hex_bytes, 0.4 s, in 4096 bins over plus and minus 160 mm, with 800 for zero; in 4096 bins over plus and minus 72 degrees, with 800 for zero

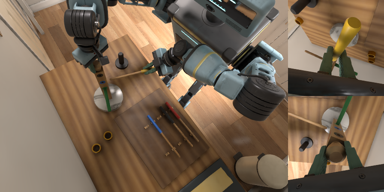R -147 578 347, 0 100 -2, -60 -1 -80, 35. L 51 710 412, -66 75 0, 29 26 -92, 14. Base. Camera 925, 5 93 37, 100 -5 0

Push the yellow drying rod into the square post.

800800800800800800C4C78F80A854800800800FFF800800800
